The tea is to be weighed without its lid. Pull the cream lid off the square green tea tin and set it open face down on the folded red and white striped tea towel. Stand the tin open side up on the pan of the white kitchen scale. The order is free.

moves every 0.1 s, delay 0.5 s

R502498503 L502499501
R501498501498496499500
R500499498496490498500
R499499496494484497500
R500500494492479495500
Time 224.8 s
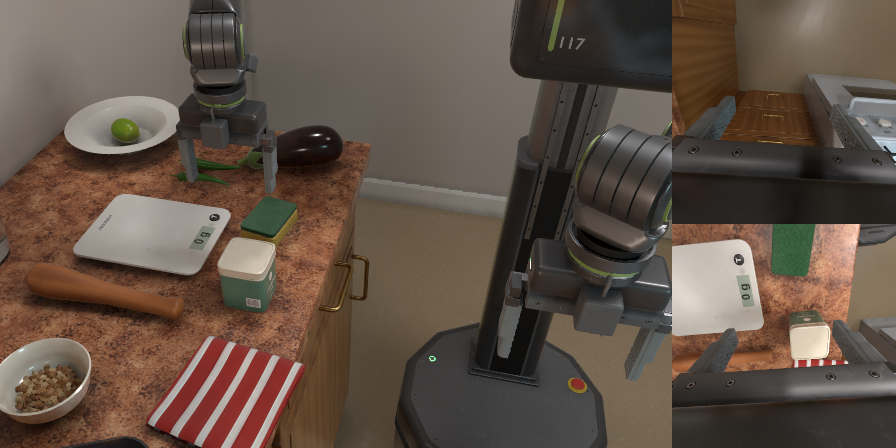C540 R461641438500600500598500478110e460560507 L556628347500600500598500478110e604599397

R499500492491477495500
R498500491491476495500
R498501491490476495500
R499501491490476494500
R499501490491476495500
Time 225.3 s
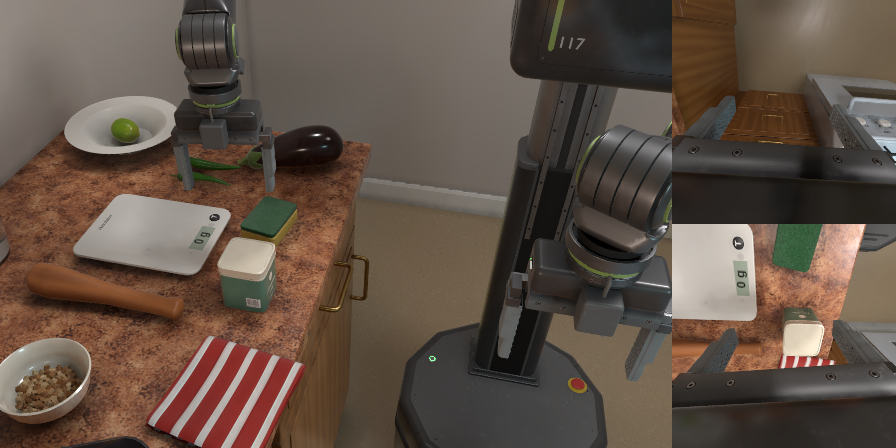C540 R460642435507599492600493502110e461556506 L556628347500600500598500478110e604599397

R499502490491476495500
R500502490491476495500
R500502490491476495500
R501503491491476495500
R502504492490476495500
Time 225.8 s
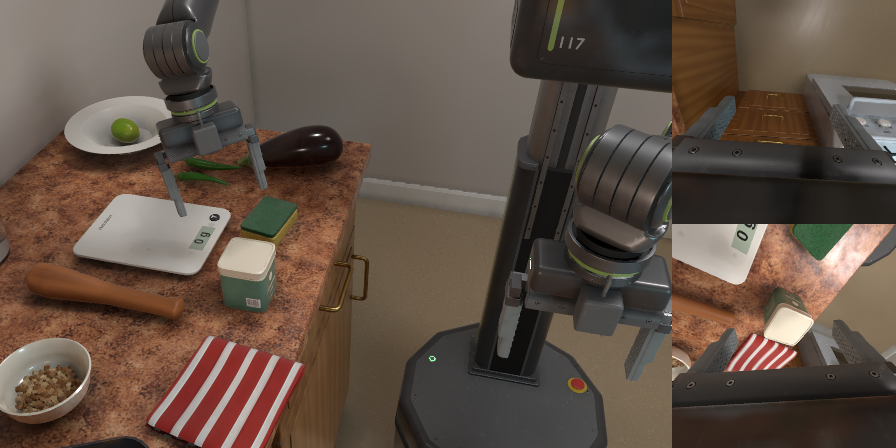C540 R459643429524595482587487547110e460571508 L556628347500600500598500478110e604599397

R503505493490476495500 L502499502
R505505496491476495500
R505504499492479496500
R505502500493483497500
R504501501496489498500
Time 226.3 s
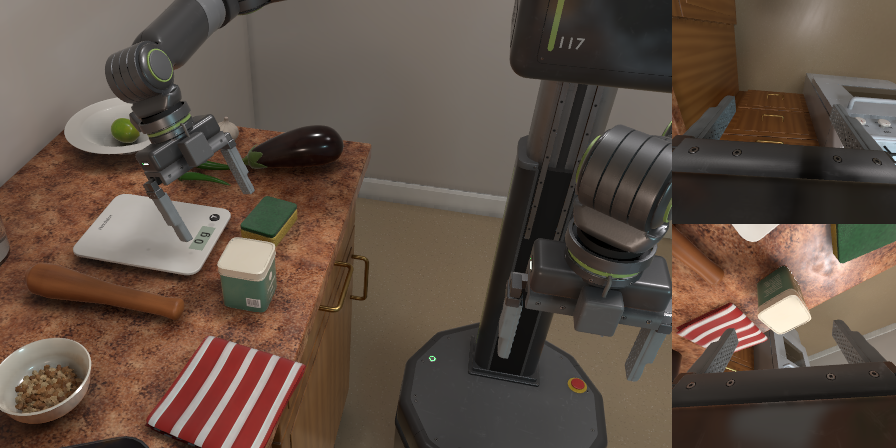C540 R458645423543588481555491583110e462590501 L556628346500600500598500478110e604599397

R503500502
hold
R501498502500500500500
hold
hold
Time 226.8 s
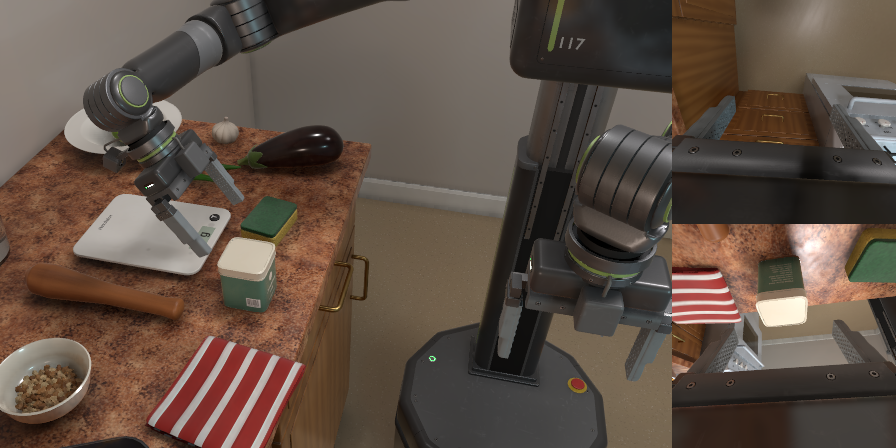C540 R460648421556582488522500598110e464600493 L556628347500600500598500478110e604599397

R506505499
R512515497
R516520496500501500500
R516521497
R513518498
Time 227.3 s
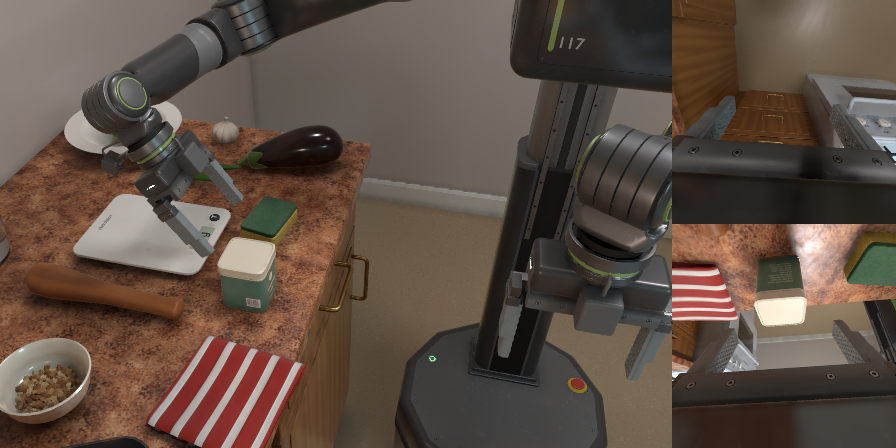C540 R460648421556582488521500598110e464600493 L556628347500600500598500478110e604599397

R511512498500500501460
R507507499500500501460
R504503500499500500460
R502501501
R502500501500500500460
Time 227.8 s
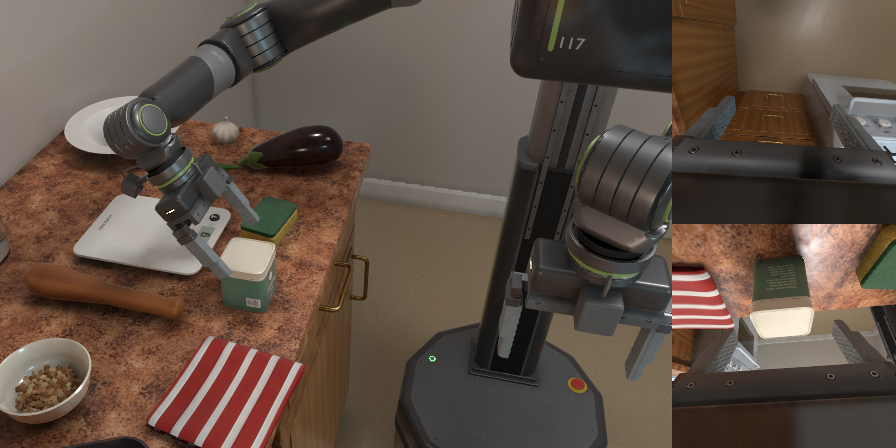C540 R467658419556582488522500598110e468609492 L556628347500600500598500478110e604599397

hold
R501498501
hold
hold
hold
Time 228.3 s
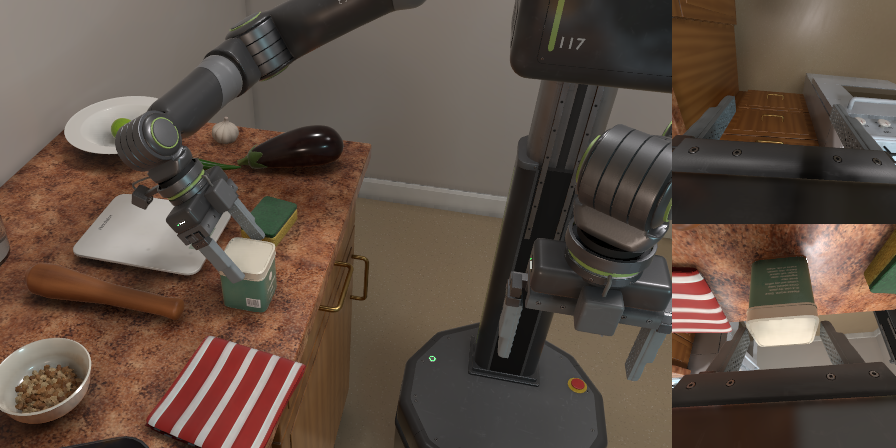C540 R468661419556582487522500598072e469611492 L556628347500600500598500478110e604599397

hold
R502498501
R503497502
hold
R502497502
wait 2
R501490501 L500501504505495503487
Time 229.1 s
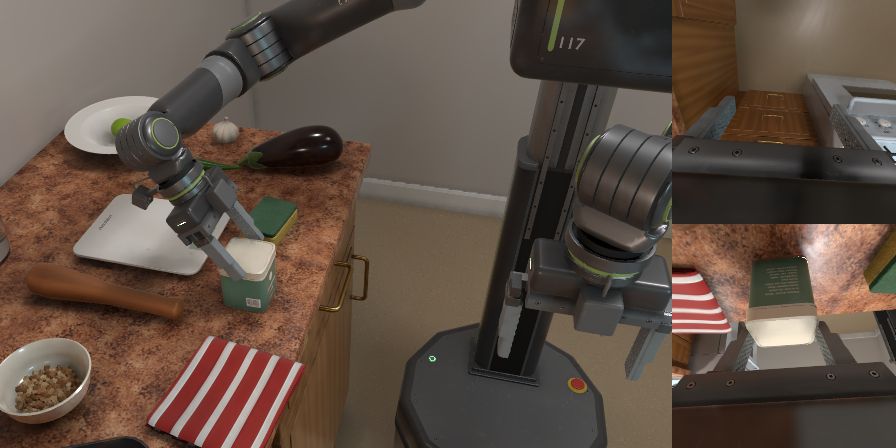C540 R469661419556582488522500598071e469611493 L556628347500600500598500478110e604599397

R502481500 L497503507511490505500
R508473495500502500500 L494504509515487507500
R514469488500503500500 L492505511518484509500
R523470479500503500500 L490506513520483509500
R532473470500504500500 L488507513520483509500
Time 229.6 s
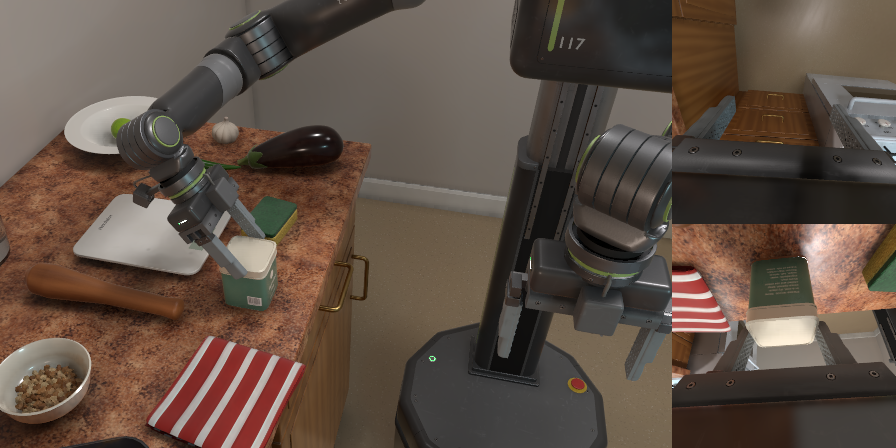C540 R469659419556582487522500598071e468609493 L556629347498600503598502481110e604599396

R536479465500505500500 L487507513520483510500
R538484463499505500500 L487506513520482510500
R539486463499504499500 L487505513520482509500
R538486464500504499500 L487505512520483509500
R538486464500505500500 L487504512520483510500
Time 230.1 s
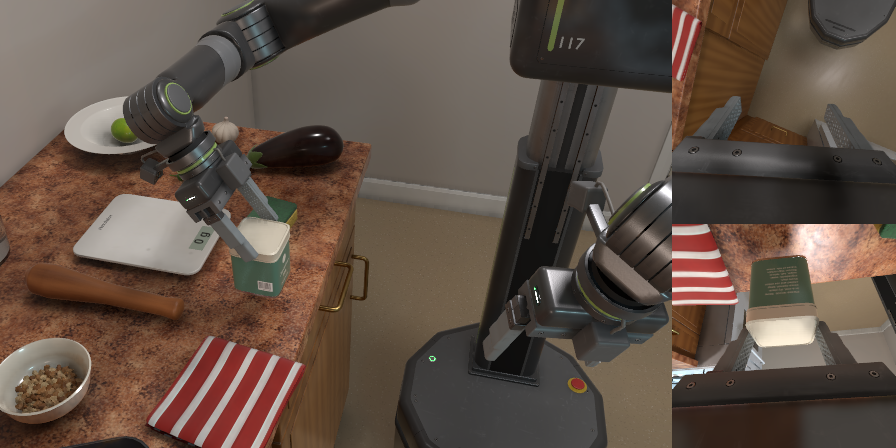C540 R478644410555582485527500596071e467606489 L550632352478592533597518514097e608594391

R538487463499505500500 L487504512520483509500
R537487465499505500500 L487503511519483509500
R535488467499504500500 L486502511519483509500
R530490472500504500500 L488500510520483510500
R523491478500505500500 L489498508519483509500
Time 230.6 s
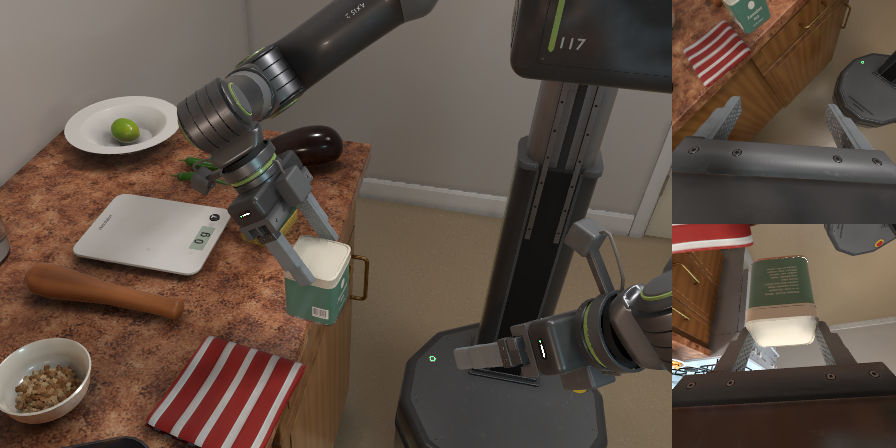C540 R499637389553582480536500593071e476619468 L541636358448568552581521554097e613599389

R517493485499504500500 L492498506516485507500
R512495491499503500500 L495497504513489506500
L498498503507494504500
R502498500
hold
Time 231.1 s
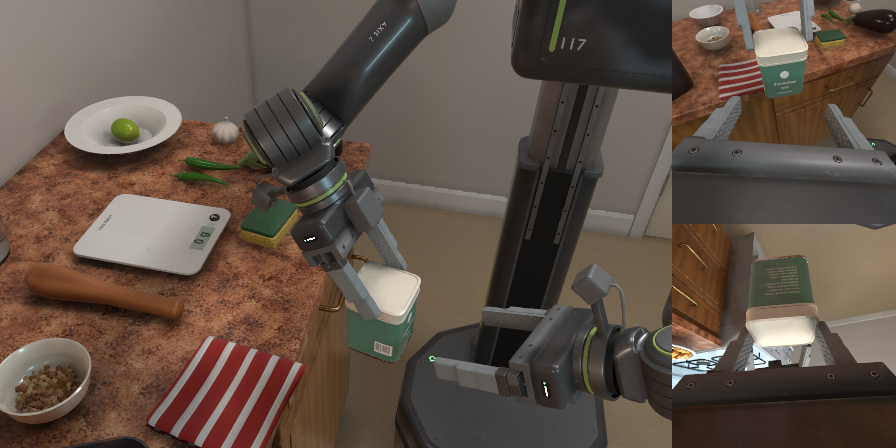C540 R516632371551582475544500590071e491626448 L533638361421536550556507583097e617613396

hold
hold
hold
L503498503
R501499501 L504497504
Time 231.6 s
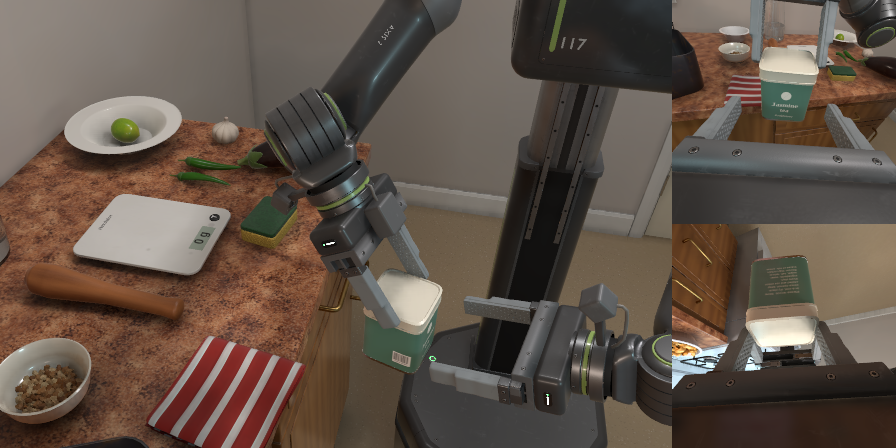C540 R519631369551582473546501589071e493626445 L531637362414526545546500589097e618618399

R501499501501500500500
R502499501
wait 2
L490502509
L479504516
L475505518
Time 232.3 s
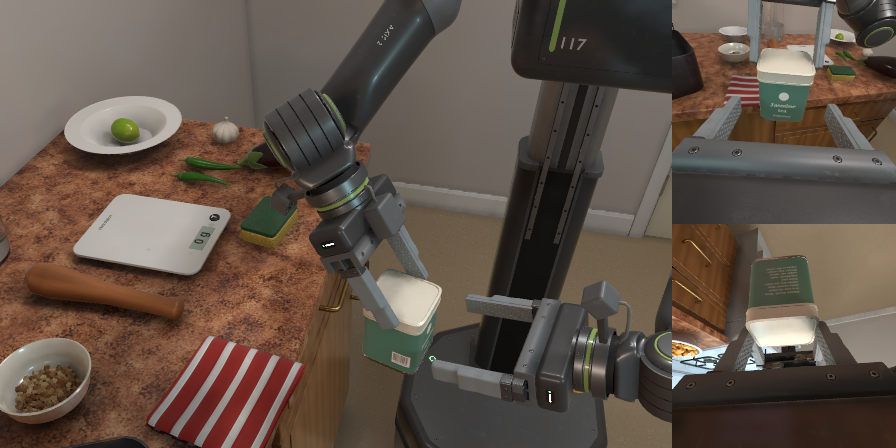C540 R519631369551582474546500589071e494626444 L531637363414526545546500589097e619619400

L477505516500500500500
L483504512
L489502509500500500460
L495501506500499500460
L499499504500499500460
